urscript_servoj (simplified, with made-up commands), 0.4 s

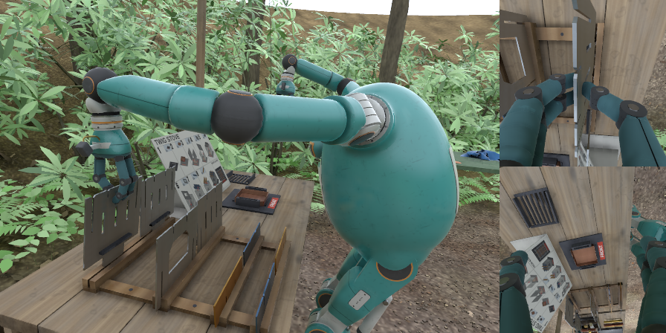R joints 90 95 -49 101 117 -101 -145, 425 -350 344, 0 20 -98, -100 -1 0, 126, tips 0 -75 146, 12 74 147, -12 74 147. L joints 71 82 -43 66 -92 102 9, 497 541 199, -8 -1 -100, 99 14 -8, 0, tips 0 6 145, 12 -9 146, -12 -8 146. Torso joints 449. Base. Camera -19 989 448, 39 -88 -25, -91 -42 6
right: servoj([1.5621, 1.6606, -0.8474, 1.7675, 2.0436, -1.7594, -2.5292])
right: rq_move(0)
right: set_thumb([0.000, -0.075, 0.146])
right: set_index([0.012, 0.074, 0.147])
right: set_middle([-0.012, 0.074, 0.147])
left: servoj([1.2336, 1.4238, -0.7450, 1.1485, -1.6097, 1.7733, 0.1564])
left: rq_move(255)
left: set_thumb([0.000, 0.006, 0.145])
left: set_index([0.012, -0.009, 0.146])
left: set_middle([-0.012, -0.008, 0.146])
set_torso([0.449])
set_base([0.000, 0.000, 0.0000])

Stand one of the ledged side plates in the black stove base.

right: servoj([1.5573, 1.6626, -0.8489, 1.7667, 2.0432, -1.7562, -2.5337])
left: servoj([1.2110, 1.5033, -0.6941, 1.4858, -1.5109, 1.8249, 0.2458])
left: set_thumb([0.000, -0.017, 0.131])
left: set_index([0.012, 0.010, 0.137])
left: set_middle([-0.012, 0.010, 0.137])
set_base([0.000, 0.000, -0.0002])
